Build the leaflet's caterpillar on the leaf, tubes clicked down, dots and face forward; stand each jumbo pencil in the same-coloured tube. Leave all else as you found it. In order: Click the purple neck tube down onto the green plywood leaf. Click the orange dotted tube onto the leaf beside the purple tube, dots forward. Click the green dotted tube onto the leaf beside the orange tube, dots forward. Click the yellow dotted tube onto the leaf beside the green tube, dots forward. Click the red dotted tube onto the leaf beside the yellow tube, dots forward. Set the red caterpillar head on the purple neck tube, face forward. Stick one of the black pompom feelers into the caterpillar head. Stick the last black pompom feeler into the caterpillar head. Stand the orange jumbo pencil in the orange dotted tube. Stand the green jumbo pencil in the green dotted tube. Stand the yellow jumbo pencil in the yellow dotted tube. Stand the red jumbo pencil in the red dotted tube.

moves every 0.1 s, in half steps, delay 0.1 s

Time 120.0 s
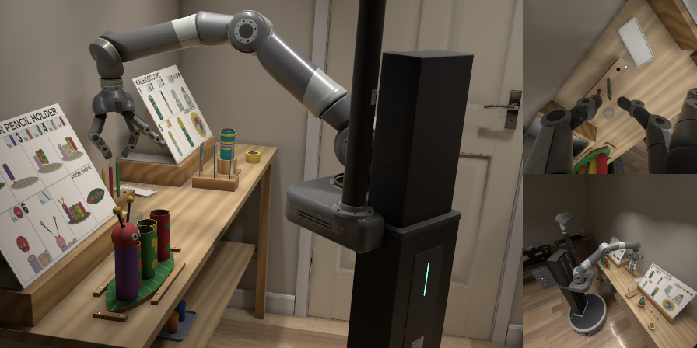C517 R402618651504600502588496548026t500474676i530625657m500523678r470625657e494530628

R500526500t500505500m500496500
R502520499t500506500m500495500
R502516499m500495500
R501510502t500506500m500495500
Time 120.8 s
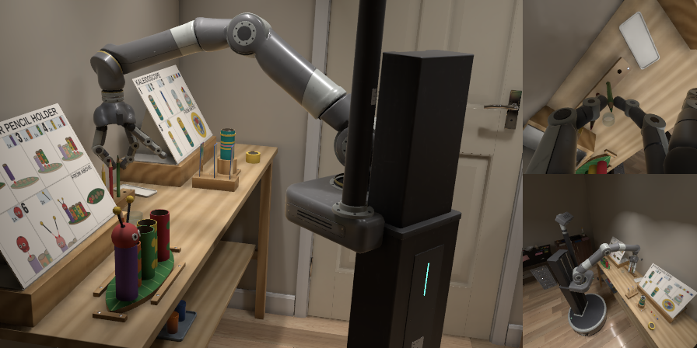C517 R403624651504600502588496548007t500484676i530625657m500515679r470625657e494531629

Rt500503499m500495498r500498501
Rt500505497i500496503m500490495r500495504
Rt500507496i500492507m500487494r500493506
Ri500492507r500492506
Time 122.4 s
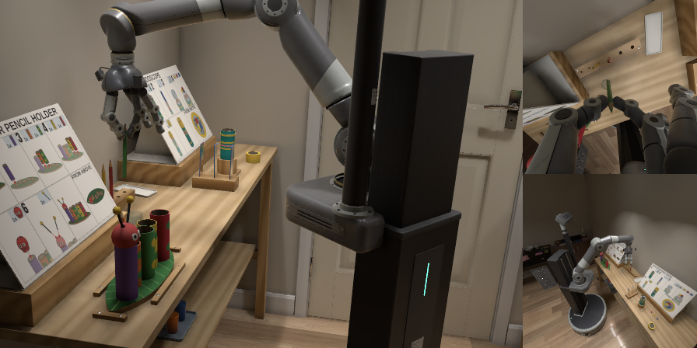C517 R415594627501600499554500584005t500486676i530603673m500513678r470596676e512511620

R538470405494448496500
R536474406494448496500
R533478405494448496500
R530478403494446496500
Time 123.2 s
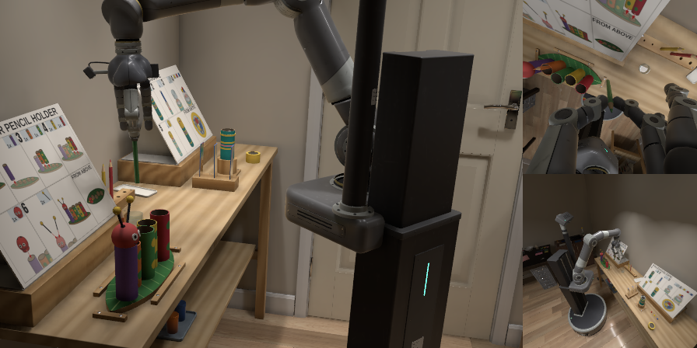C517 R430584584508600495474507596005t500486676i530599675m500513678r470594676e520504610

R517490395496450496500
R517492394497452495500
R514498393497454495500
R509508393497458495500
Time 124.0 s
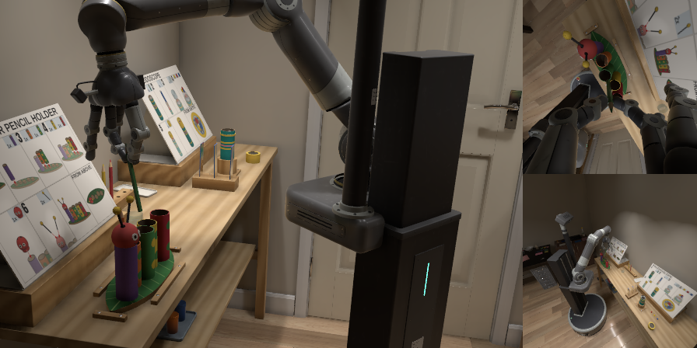C517 R435590542516599500424512563005t500486676i530599675m500513678r470594676e506512597

R506526490
R502508499498500501500
hold
hold
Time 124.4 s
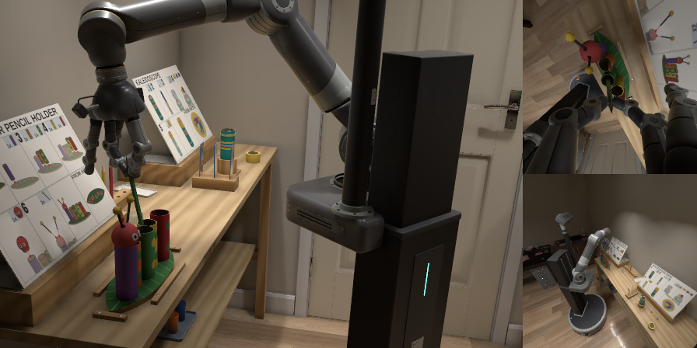C517 R436593541516599499422513562005t500486676i530599675m500513678r470594676e505513597

R504508500502500504500
R506516499503500505500
R506526499
R505538502
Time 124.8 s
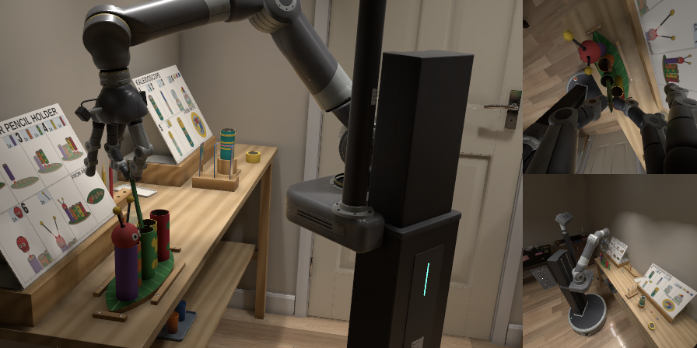C517 R437596541514599501422510562005t500486676i530599675m500513678r470594676e506512597

R507554501e490508512
R511564499
R508566498
R507562496
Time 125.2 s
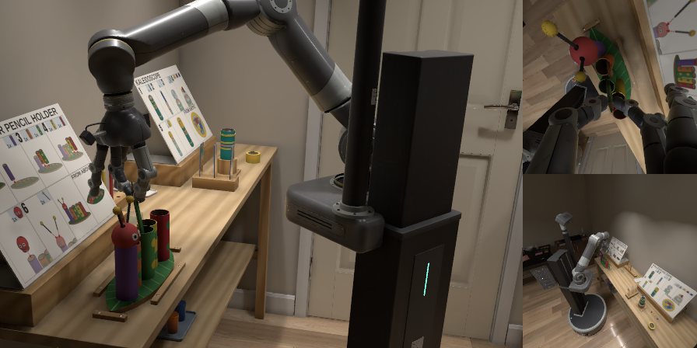C517 R438610541514599501422511562005t500486676i530599675m500513678r470594676e503514599

R506548499
R505532502
R503514501
hold
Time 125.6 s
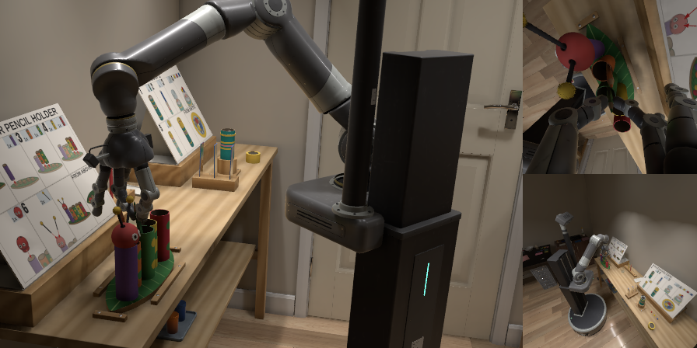C517 R439618540514599501422511562005t500486676i530599675m500513678r470594676e502516599

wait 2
R502500499t500504498m500494498
R502502499t500499500m500499500
Rt500498500m500501500
R501498502t500497500m500503500
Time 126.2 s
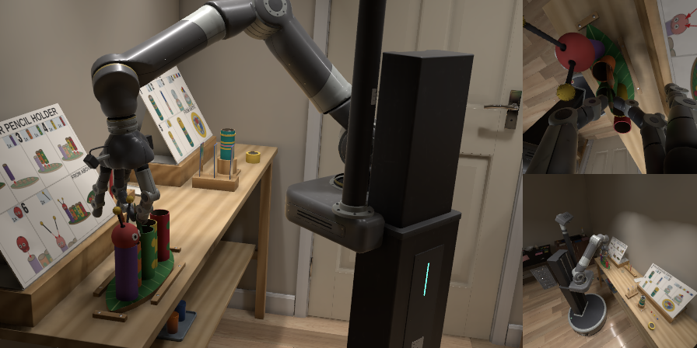C517 R439618540514599501422510562006t500485676i530599675m500514678r470594676e502516599

R498492501t500497500m500504500
R498484501t500493500i500507496m500507500r500509496
R496468500i500514491m500505500r500519490
R493452499i500515491r500520489
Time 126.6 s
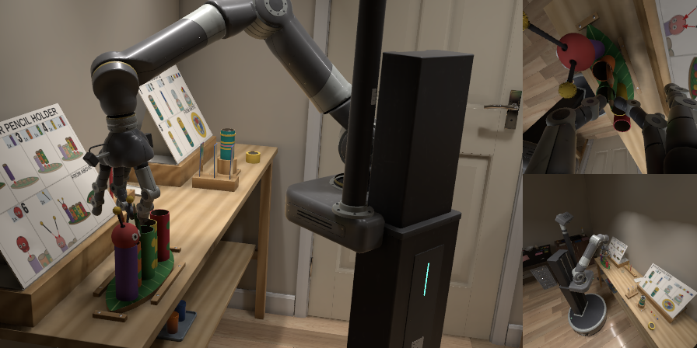C517 R439615540514599501422510562016t500480676i530602673m500519678r470598675e503515599

R496452500i500514490r500517489
R496464500i500513490r500512490
R498482501i500510492r500509492
R498494501r500507494
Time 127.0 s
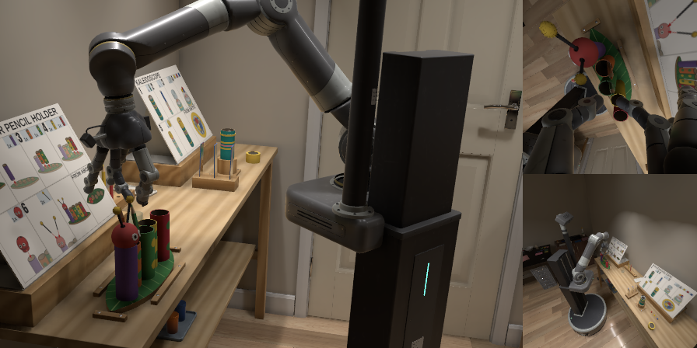C517 R438606540513599500422510562021t500477676i530620661m500521678r470619662e505513598

Ri500503497
hold
R500500504500502500500t500498500m500502500
R499496530501510502500i500504497
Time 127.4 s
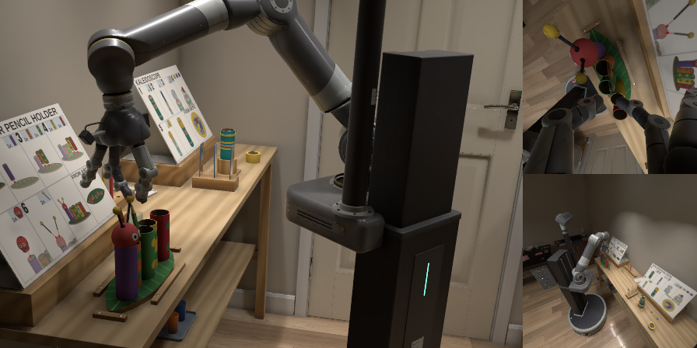C517 R438606540514599500422510562021t500477676i530622660m500521678r470625657e505513598

R498490559501522502500t500498500
R491484585499536503500i500503497e532478538
R483482600500548504500e536478540
R477484603502554504500
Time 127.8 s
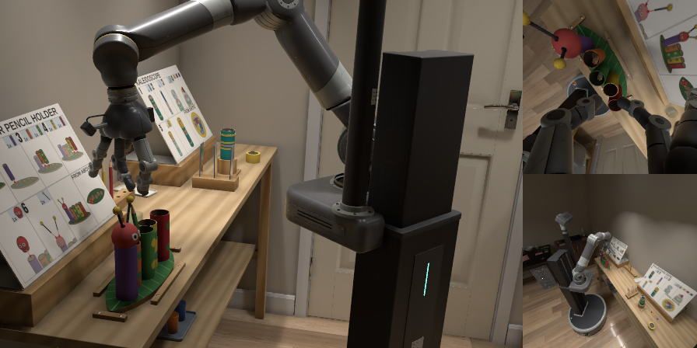C517 R436604555511599498437509577025t500475676i530625657m500523678r470625657e512509605

R475486599504556503500
R469486596504560504500
R466488593504562504500
R462488590504562504500
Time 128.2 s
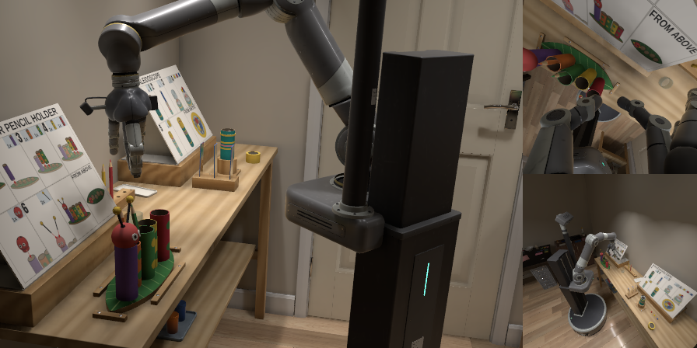C517 R429601577507600496477505597025t500475676i530625657m500523678r470625657e516507610

R460490587505562502500
R458492586505562502500
R453496586506562504500
R451498587507560501500
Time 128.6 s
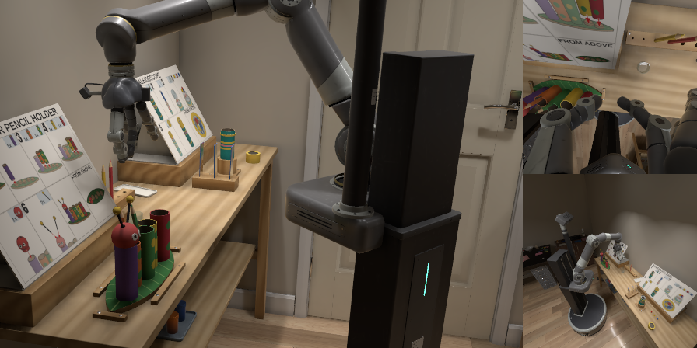C517 R420598596503600497526502597025t500475676i530625657m500523678r470625657e513509612

R449500586507560501500e462530519
R445506583507558501500
R443514584506554499500
R444524577504548500500
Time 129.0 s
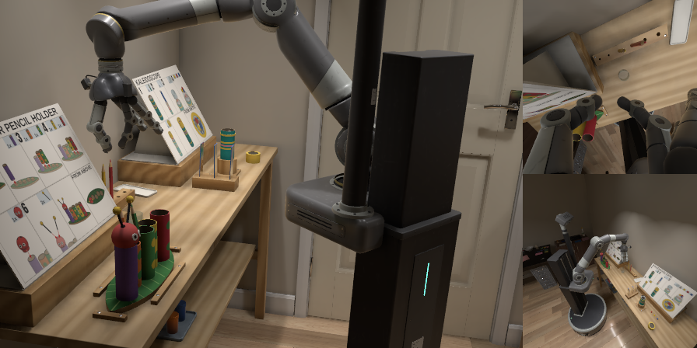C517 R408599615503600500566498575025t500475676i530625657m500523678r470625657e502518616

R449536568504540500500
R468544547503528501500
R482546527503516501500
R494528510
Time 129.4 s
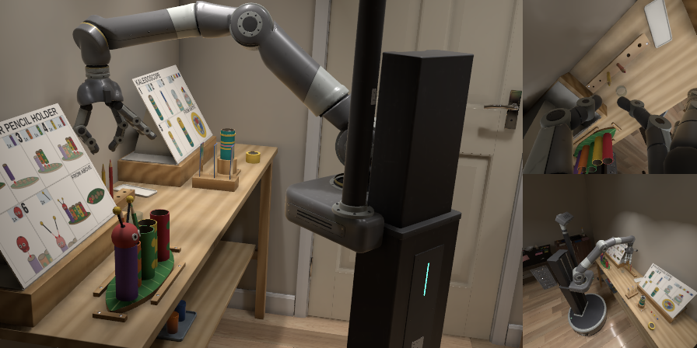C517 R399608628504600501584496554025t500475676i530625657m500523678r470625657e493527619

hold
R500498500501500502500
R500498500
hold
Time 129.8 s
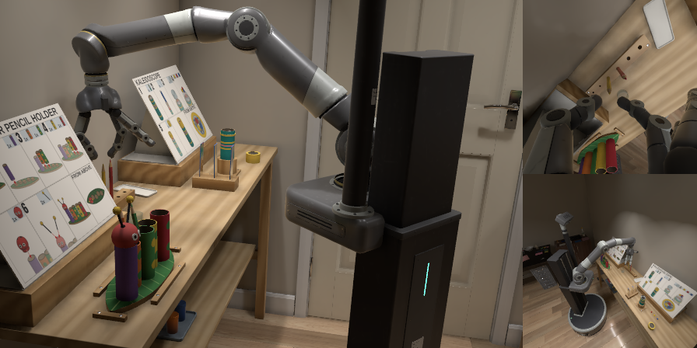C517 R398610629504600502585496553025t500475676i530625657m500523678r470625657e493528619

R500502500
R502514499
R502530499
R501538502
